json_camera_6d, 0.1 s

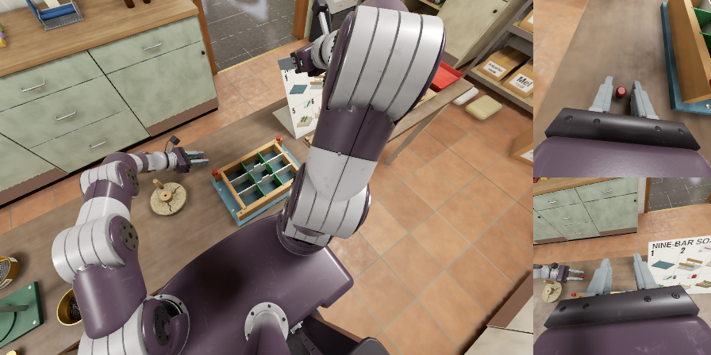R 63 -328 605, -52 -30 80, 78 -55 30, 40. L -265 -79 891, 68 -13 72, 55 74 -39, 33. Base. Camera 775, 0 -47 -88
{"right": {"position": [0.063, -0.328, 0.605], "rotation": [-0.355, -0.779, -0.516, 0.779, -0.552, 0.297], "gripper": 0.040}, "left": {"position": [-0.265, -0.079, 0.891], "rotation": [0.488, -0.660, -0.571, 0.550, 0.741, -0.386], "gripper": 0.033}, "base": [0.000, 0.000, 0.000]}

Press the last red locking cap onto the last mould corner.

{"right": {"position": [0.063, -0.328, 0.605], "rotation": [-0.356, -0.779, -0.516, 0.779, -0.552, 0.296], "gripper": 0.040}, "left": {"position": [-0.265, -0.077, 0.895], "rotation": [0.489, -0.659, -0.571, 0.552, 0.741, -0.383], "gripper": 0.033}, "base": [0.000, 0.000, 0.000]}
